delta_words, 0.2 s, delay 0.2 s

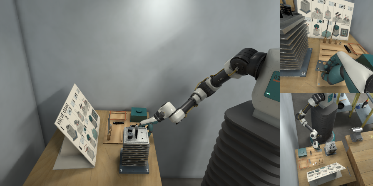R 74 675 803, -13 91 -40, -95 0 30, 6, tips 15 31 124, 16 62 125, 7 43 74, -10 40 66, -22 39 60. Base. Camera 698, 3 43 90, 100 -8 0

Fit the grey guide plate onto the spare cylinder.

R left 1 down 6 near 3 tipaway 0 close 1t501501500i500501500m500500500r500500500l500500500 B500500500
